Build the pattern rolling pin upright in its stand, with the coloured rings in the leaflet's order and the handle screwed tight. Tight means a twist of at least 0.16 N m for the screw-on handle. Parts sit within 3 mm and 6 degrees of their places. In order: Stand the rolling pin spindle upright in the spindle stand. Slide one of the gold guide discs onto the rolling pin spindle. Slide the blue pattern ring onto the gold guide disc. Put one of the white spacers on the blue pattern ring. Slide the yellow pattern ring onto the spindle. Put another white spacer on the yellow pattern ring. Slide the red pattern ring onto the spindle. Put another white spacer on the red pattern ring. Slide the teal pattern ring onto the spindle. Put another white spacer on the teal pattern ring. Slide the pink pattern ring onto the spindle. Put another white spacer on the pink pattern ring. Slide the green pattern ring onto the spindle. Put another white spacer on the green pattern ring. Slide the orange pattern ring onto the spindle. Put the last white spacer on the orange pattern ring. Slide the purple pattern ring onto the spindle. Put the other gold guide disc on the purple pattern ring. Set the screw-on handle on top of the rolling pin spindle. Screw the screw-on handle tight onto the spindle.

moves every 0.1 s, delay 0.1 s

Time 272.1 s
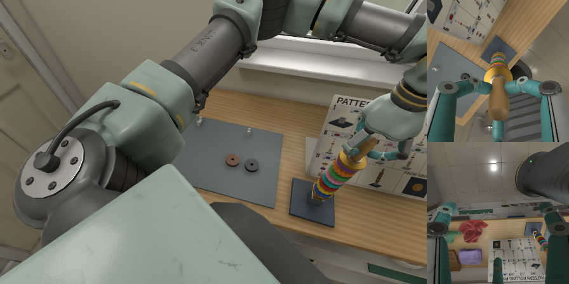C553 R633558218500600500433500574142t500418647i571541647m429541647e600496155 L582598318500600500563500423023t500521632i516491632m483491632e518533347 E548552

L499498500500568500500
L499498500500568500500
L499498500500568500500
L499498500500569500500
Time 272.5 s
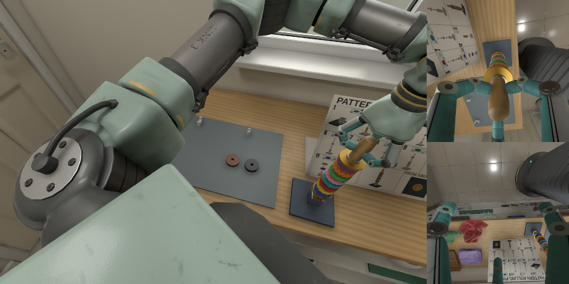C553 R633558218500600500433500574142t500418647i571541647m429541647e600496155 L582598318500600500491500400023t500521632i516491631m483491632e518530346 E548552

L498498500500569500500
L498498500500569500500
L498498500500569500500
L498498499500565500500
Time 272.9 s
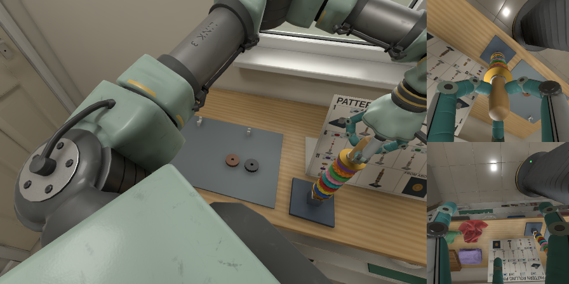C553 R633558218500600500433500574142t500418647i571541647m429541647e600496155 L582598318500600500423500436023t500521632i516491631m483491632e518527345 E548552

L499498499500547500500t500494497i495505496m508503495
L498498500500526500500
Lt500495497i496505497m507502496
L498498500t500496498i497504498m505502497
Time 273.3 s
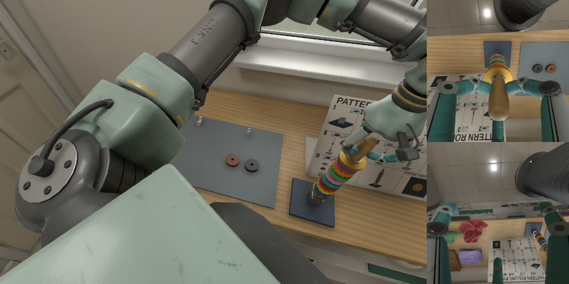C553 R633558218500600500433500574142t500418647i571541647m429541647e600496155 L582598317500600500402500481023t500520632i516491632m484490632e518526344 E548552

hold
hold
L498498500500492499500t500498499i498502499m502501499
L499498500500483499500t500500499i499500500m501500500
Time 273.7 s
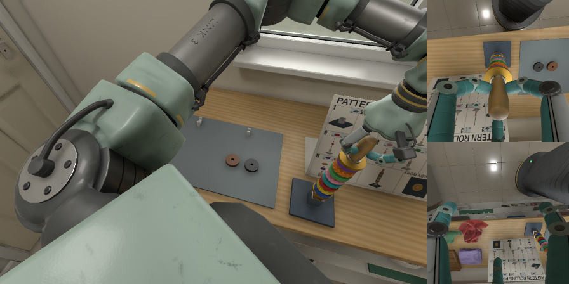C553 R633558218500600500433500574142t500418647i571541647m429541647e600496155 L582598317500600500402500481024t500521632i517491632m484490632e518526344 E548552

L498498500500464500500t500502500i501499500m499499500
L498499500500447500500t500503500i502499500m497499500e502509502
L498499500500435500500i502498499
L498499501500430500500
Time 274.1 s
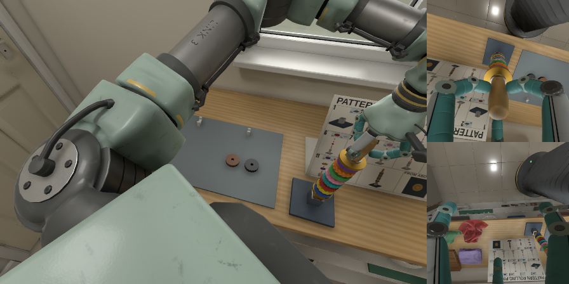C553 R633558218500600500433500574142t500418647i571541647m429541647e600497155 L582598317500600500417500444028t500523632i519490632m482488632e518527345 E548552

L497499501500429500500
L497499501500428500500i501499500m499499500
L497499500500428500500m498500500
L498499500500428500500i501499501
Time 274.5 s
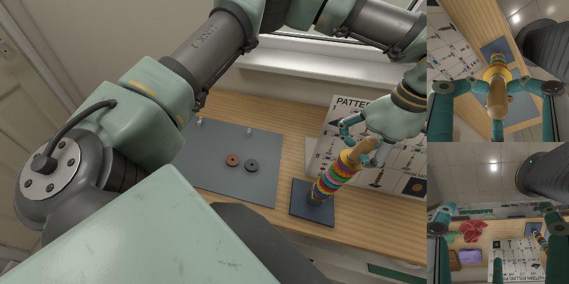C553 R633559218500600500433500574142t500418647i571541647m429541647e600497155 L582598318500600500494500400031t500524632i520488632m480488632e518530346 E548552

L498499499500428500500t500500501m499500500
L498499499500428500500e502513502
L498499499501428500500
L497499500501428500500
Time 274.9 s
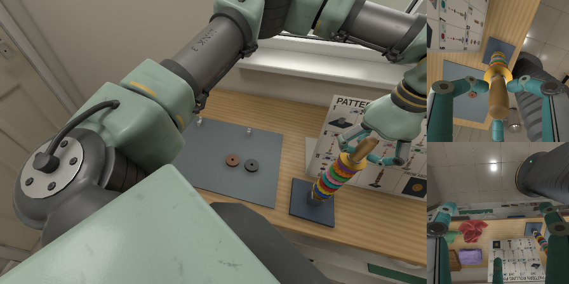C553 R633559218500600500433500574142t500418647i571541647m429541647e600497155 L582598318500600500569500428032t500524633i521488632m479488632e518534347 E548552

L497499500501428500500
L498498499500428499500
L498499499500429500500
L499499499500429500500
